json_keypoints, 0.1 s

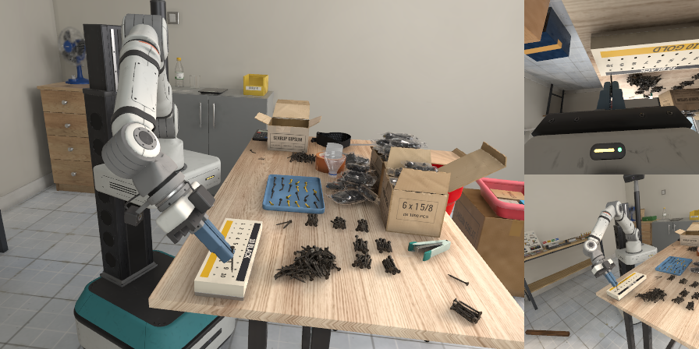R 633 -419 75, 61 28 -74, -41 91 0, 2. Base. Camera 969 -876 412, -48 81 -33, 85 52 4
{"arm": {"points": [559.2, -453.0, 164.0, 637.3, -429.6, 75.2, 628.0, -409.2, 75.3]}, "base": [0.0, 0.0, 0.000]}

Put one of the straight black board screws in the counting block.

{"arm": {"points": [560.7, -452.7, 158.7, 638.3, -428.3, 69.9, 630.1, -410.1, 70.0]}, "base": [-0.2, 0.0, 0.000]}
